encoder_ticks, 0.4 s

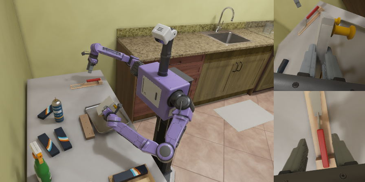R joints 120 125 83 106 -61 -112 -154, 303 -645 147, 34 -5 -94, -15 -99 0, 48. L joints 53 30 110 107 102 49 -123, 383 -128 126, -23 -93 -28, -54 36 -76, 17. Torso joints 820. Base. Camera 832 818 987, -49 -67 -56, -84 54 8
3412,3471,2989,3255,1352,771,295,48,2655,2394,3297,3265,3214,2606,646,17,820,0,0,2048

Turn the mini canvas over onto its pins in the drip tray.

3412,3471,2989,3257,1349,772,295,48,2696,2341,3275,3234,3157,2649,358,10,820,0,0,2048
